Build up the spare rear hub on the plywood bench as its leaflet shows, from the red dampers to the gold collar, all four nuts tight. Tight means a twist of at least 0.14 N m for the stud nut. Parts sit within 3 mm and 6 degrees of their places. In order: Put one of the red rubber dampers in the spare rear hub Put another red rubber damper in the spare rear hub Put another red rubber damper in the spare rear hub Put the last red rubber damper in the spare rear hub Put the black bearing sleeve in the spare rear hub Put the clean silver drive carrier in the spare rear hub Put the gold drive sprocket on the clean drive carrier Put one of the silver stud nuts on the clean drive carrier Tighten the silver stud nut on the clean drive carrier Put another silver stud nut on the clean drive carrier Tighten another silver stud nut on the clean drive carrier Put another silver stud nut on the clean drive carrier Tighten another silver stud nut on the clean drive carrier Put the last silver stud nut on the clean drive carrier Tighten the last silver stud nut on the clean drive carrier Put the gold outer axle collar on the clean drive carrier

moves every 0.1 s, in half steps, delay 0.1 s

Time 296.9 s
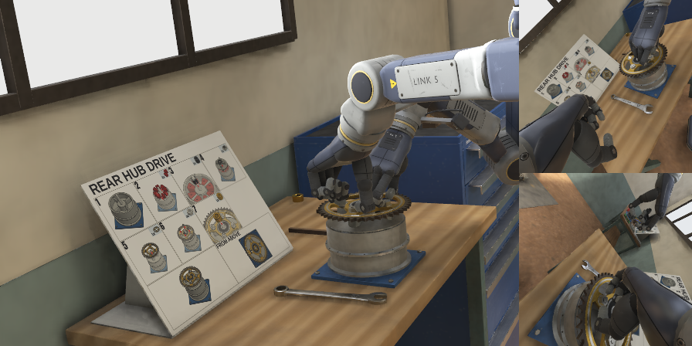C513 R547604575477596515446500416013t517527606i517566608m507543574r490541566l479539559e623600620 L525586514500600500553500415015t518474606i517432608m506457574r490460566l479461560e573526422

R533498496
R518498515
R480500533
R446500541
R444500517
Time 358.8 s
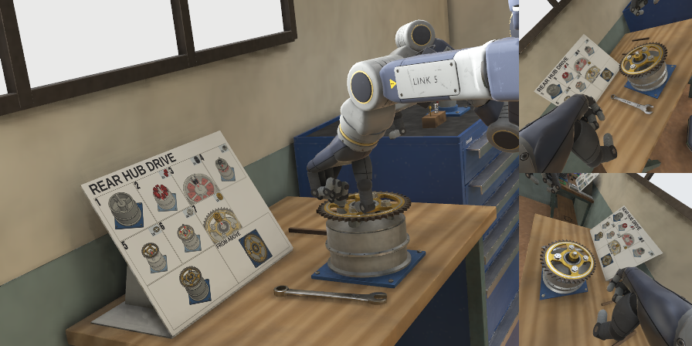C513 R557584622502600493405499468023t516520606i517573608m506544574r490540566l479539560e633588641 L525586514500600500553500415015t518474606i517432608m506457574r490460566l479461560e573526422

R542504586508492501500
R532506562508494503500e534490505
R519506536e530488506
hold
R502500501
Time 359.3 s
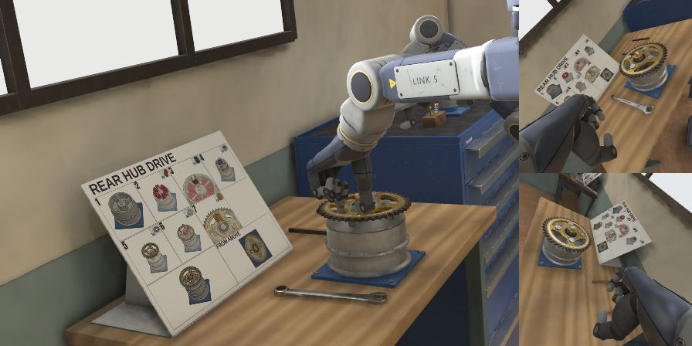C513 R567585642499600499407499463023t516520606i517573608m506544574r490540566l479539560e644586642 L525585514500600500553500415015t518474606i517432608m506457574r490460566l479461560e573526422

hold
hold
hold
hold
hold
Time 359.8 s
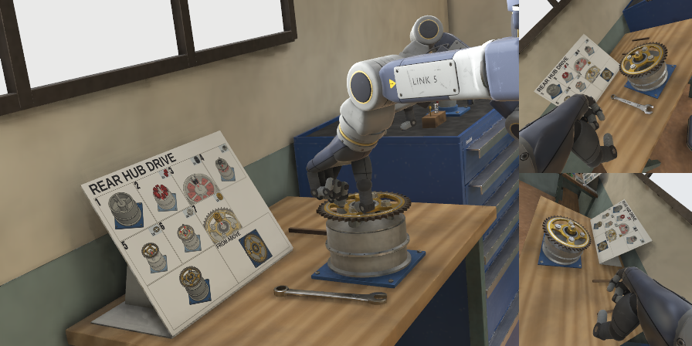C513 R567585643500600500407500463023t516520606i517573608m506544574r490540566l479539560e644586642 L525586514500600500553500415015t518474606i517432608m506457574r490460566l479461560e573526422

hold
hold
hold
hold
hold
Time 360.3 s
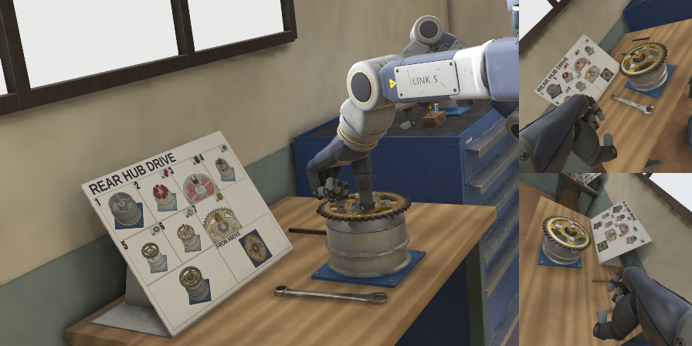C513 R567585643500600500407500463023t516520606i517573608m506544574r490540566l479539560e644586642 L525586514500600500553500415015t518474606i517432608m506457574r490460566l479461560e573526422

done
